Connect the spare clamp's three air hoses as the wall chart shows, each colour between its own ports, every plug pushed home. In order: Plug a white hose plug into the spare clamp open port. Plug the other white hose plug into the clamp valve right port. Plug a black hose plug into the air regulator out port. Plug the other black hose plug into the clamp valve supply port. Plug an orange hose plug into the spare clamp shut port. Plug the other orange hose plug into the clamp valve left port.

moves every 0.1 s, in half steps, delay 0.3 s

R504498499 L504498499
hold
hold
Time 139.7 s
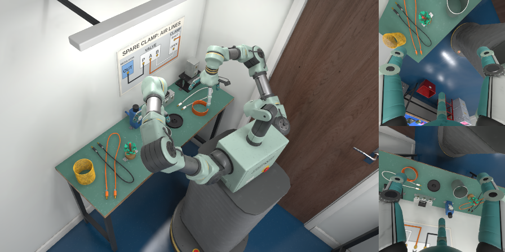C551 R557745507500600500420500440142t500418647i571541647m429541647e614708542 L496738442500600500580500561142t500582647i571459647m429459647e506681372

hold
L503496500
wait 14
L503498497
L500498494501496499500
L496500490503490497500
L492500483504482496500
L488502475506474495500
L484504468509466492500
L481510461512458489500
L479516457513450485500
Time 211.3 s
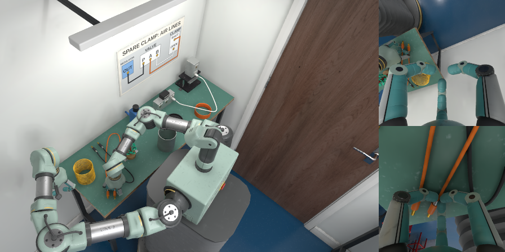C551 R456844418500600500600500506002t500484632i505501633m495503633e490763475 L408781384500600500446500416027t500521633i518490632m481490633e434729319

R502490504
R501484508500498500500
R501480519500494500500t500506497i489496493m509495494
R500480532500490500500t500504498i492497495m506497496
R498484548500486500500
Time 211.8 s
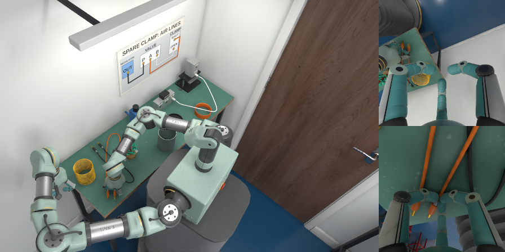C551 R456844418500600500600500506002t500484632i506501633m495502633e490763476 L408781384500600500446500416027t500521633i518490632m481490633e434729319

R497488562500480500500
R498492570500474500500
R501494575500468500500
R503496576500462500500
R509496574500454500500
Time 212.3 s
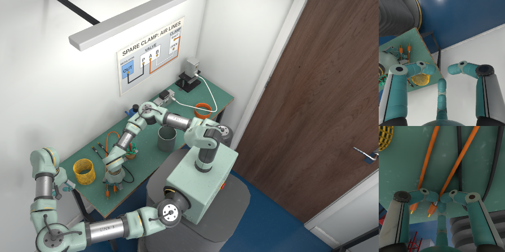C551 R455841425500600500599500514002t500484633i506502634m495503633e492759481 L408780384500600500446500416027t500521633i518490632m481490633e434729319

R515500567500450500500
R515504559500450500500i491496494m507496495
R514508544500458500500t500506497i490496493m508496494
R512512530500470500500t500506496i489495492m509495493
R509512518500482500500t500506497i490496493m508496494
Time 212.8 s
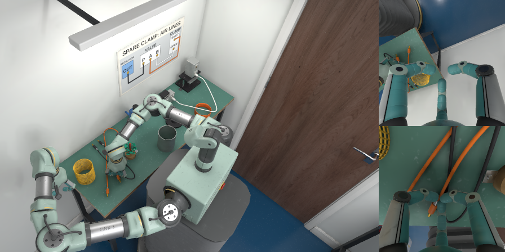C551 R456841440500600500591500542002t500484633i506502634m495503633e497756491 L408780384500600500446500416027t500521633i518490632m481490633e434729319

R506508509t500504498i491497495m507496496
R504504505500496500500
Rm507497495
Rt500505497i490496493m508496494
Rt500506496i489496492m509495493
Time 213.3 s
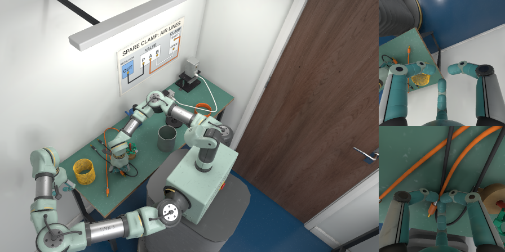C551 R457843447500600500580500560002t500484633i506502634m495502633e500755495 L408781384500600500446500416027t500521633i518490632m481490633e434729319

Rt500507495i488495491m510495492
Rt500508495i487494490m511494491
R503500501t500509495i486494489m513494490
R503498501
R504494500501498502500
R504490500501494502500
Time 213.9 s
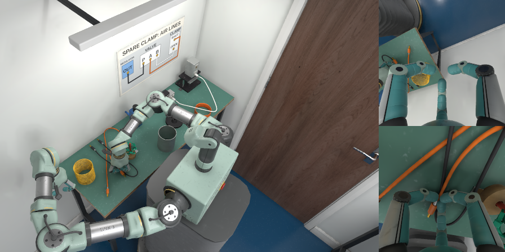C551 R457843447500600500579500561002t500484633i506501634m495502633e500755495 L408780384500600500446500416027t500521633i518490632m481490633e434729319

R508484499500490500500t500508495i487494490m511494491
R513484499500482500500t500505497i490496494m508496495
R520484501500474500500i491497495m507497496
R528490504500466500500m507497495
R530496505500462500500t500505497
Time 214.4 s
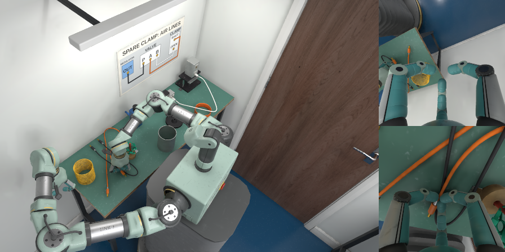C551 R458842447500600500577500564002t500484633i506501634m495502633e500754496 L408781385500600500446500416027t500521633i518490632m481490633e434729319

R530504505500464500500
R524510505500472500500
R516516502500482500500
R506516500
R498514494
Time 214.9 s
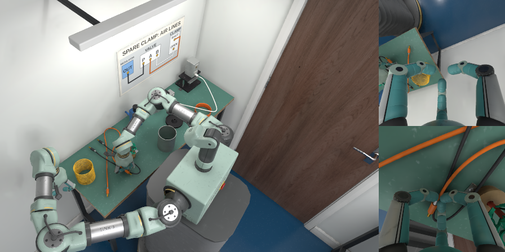C551 R463841447500600500559500581002t500484633i506502634m495502634e501752498 L408780384500600500446500416027t500521633i518490632m481490633e434729319

R489510489500502500500i490496494m508496495
R481508484500506500500t500506497i490495493m509495494
R472508479498506501500t500506496i489494492m510494493
R469508478498506501500t500507496i488493491m512493492
R473508481t500507495i487492490m513493491
